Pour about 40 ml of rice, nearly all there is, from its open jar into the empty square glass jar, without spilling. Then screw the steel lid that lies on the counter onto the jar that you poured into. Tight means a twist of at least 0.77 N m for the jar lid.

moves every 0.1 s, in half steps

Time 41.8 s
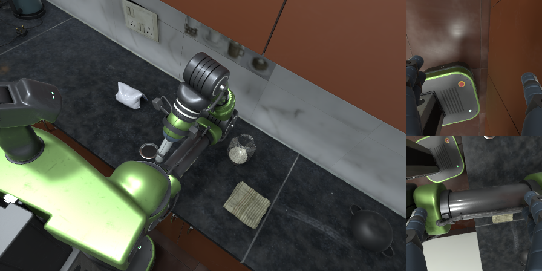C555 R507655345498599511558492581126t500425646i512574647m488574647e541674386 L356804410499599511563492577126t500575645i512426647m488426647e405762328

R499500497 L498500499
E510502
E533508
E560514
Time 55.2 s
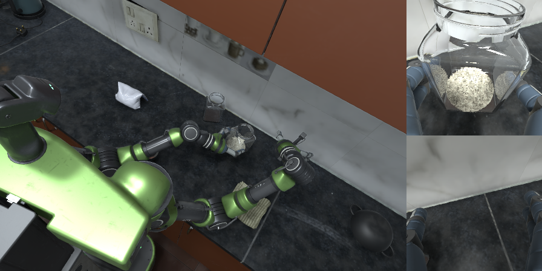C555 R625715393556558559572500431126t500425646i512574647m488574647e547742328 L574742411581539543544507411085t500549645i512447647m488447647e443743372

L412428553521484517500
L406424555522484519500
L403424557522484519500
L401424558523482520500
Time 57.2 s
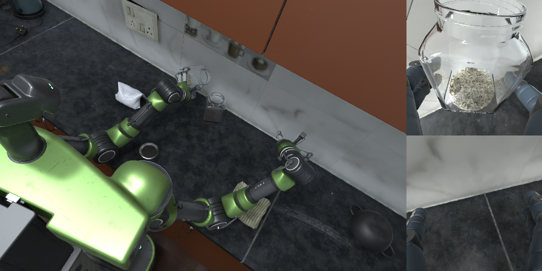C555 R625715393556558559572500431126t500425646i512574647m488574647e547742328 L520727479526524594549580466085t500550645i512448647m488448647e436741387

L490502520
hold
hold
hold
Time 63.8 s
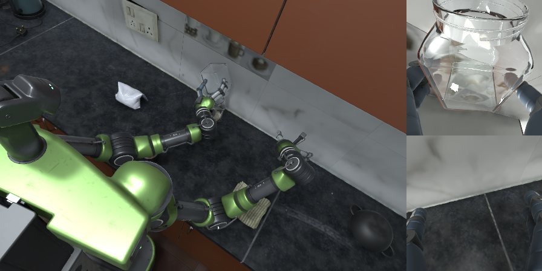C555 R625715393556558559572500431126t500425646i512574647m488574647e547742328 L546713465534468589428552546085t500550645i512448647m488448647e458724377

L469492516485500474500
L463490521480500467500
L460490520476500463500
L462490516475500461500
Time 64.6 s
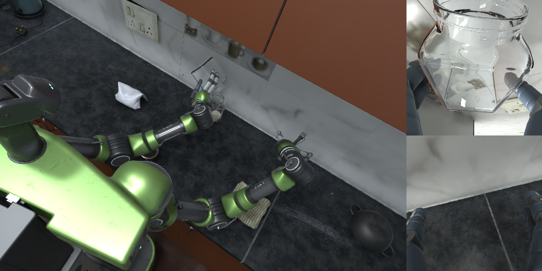C555 R625715393556558559572500431126t500425646i512574647m488574647e547742328 L538712469524481595452583529085t500550645i512448647m488448647e454729378

L525502453464506467500
L531502446464506467500
L535502443464506467500
L535500443464508467500
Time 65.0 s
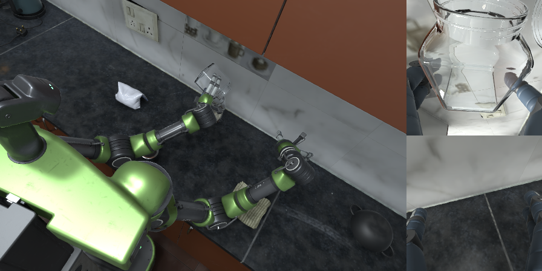C555 R625715393556558559572500431126t500425646i512574647m488574647e547742328 L543713461526498597472596510085t500550645i512448647m488448647e457727376

L535502443463508468500
L533502442463508468500
L533502442464508467500
L535502443464508467500
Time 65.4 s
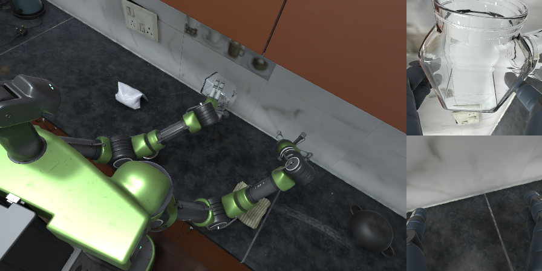C555 R625715393556558559572500431126t500425646i512574647m488574647e547742328 L549715452531513594490599490085t500550645i512448647m488448647e458725374

L535504443464508467500
L535506443462508466500
L533510444462508466500
L533514444463508468500
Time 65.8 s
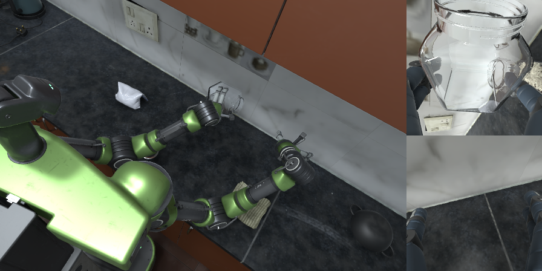C555 R625715393556558559572500431126t500425646i512574647m488574647e547742328 L555716444537524590506596472085t500550645i512448647m488448647e459725374

L533524444464508467500
L532530443464508467500
L532536443464508467500
L533540444464508467500
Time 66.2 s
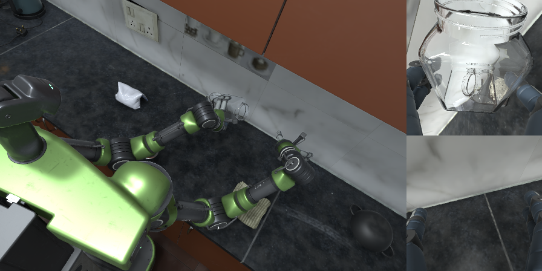C555 R625715393556558559572500431126t500425646i512574647m488574647e547742328 L561721435546535582521585452085t500550645i512448647m488448647e458727373

L533544444463508468500
L533542444462508466500
L533542444463508465500
L533542444464508467500
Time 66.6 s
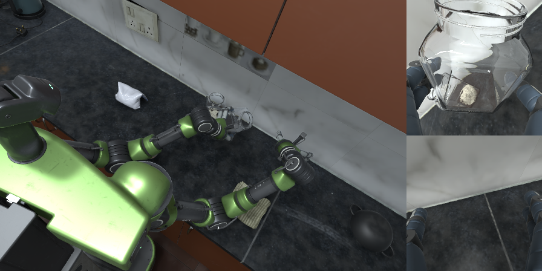C555 R625715393556558559572500431126t500425646i512574647m488574647e547742328 L568730424558542570534565432085t500550645i512448647m488448647e455731372

L533542444464508467500
L531544446464508467500
L531544446464508467500
L530548447464508467500
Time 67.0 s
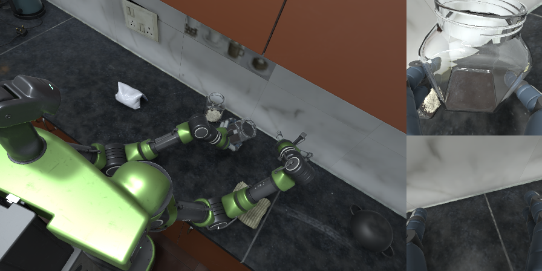C555 R625715393556558559572500431126t500425646i512574647m488574647e547742328 L574738415568544558541543420085t500550645i512448647m488448647e451735371

L528548451464508467500
L523552457464508467500
L517554469467506470500
L509556478469506473500
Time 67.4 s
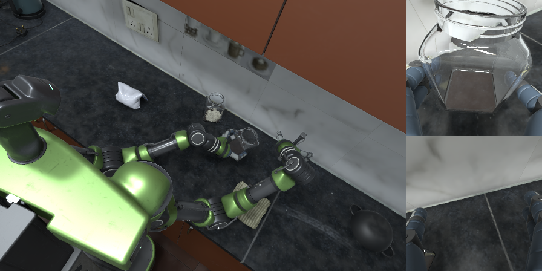C555 R625715393556558559572500431126t500425646i512574647m488574647e547742328 L579745408577542548543521412085t500550645i512448647m488448647e447739370

L503550490475504477500
L499546496481504482500
L497534500489502489500
L496522498
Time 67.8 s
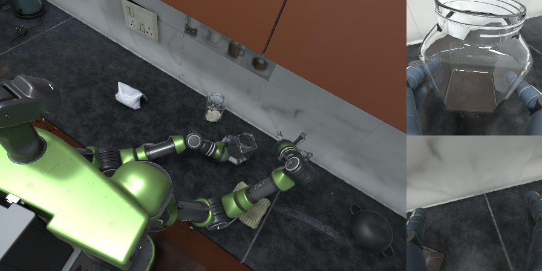C555 R625715393556558559572500431126t500425646i512574647m488574647e547742328 L580754406583539540542503410085t500550645i512448647m488448647e445741371

L496512498498502497500
L496506498
L496502498
hold
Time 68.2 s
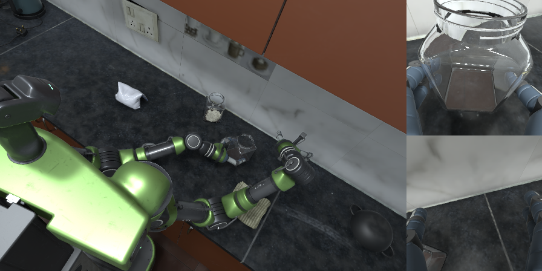C555 R625714393556558559572500431126t500425646i512574647m488574647e547742328 L580757406584538539542500409085t500550645i512448647m488448647e444742371

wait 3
Lt500471497i500522499m500522499
Lt500490500i500507500m500507500
Lt500501500i500499500m500499500
Lt500502500i500498500m500498500
Lt500503500i500497500m500497500
Lt500504500i500497500m500496500
Lt500513500i500490500m500490500
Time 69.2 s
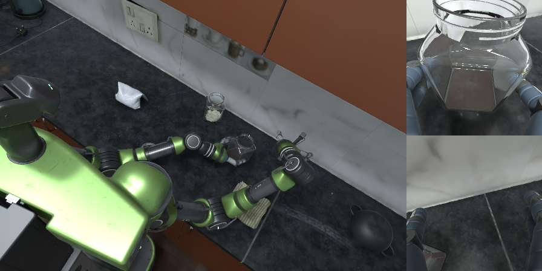C555 R625714393556558559572500431126t500425646i512574647m488574647e547742328 L580757406584538539542500409093t500554645i512444647m488444647e444742371

Lt500510500i500493500m500493500
Li500496500m500497500
Lt500501500
Lm500501500
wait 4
L499500498
hold
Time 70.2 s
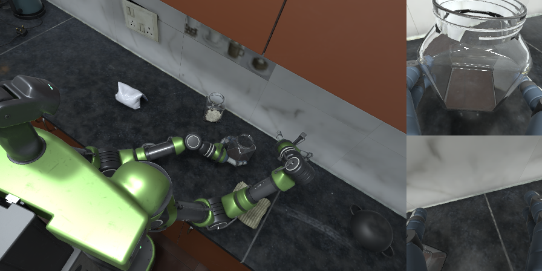C555 R625714393556558559572500431126t500425646i512574647m488574647e547742328 L580757406584538539542500409108t500563645i512438647m488438647e444742371

hold
hold
L497496500
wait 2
R490500503500498500500 L493494498t500505501i500495500m500495500
R479502509500494500500 L485488494
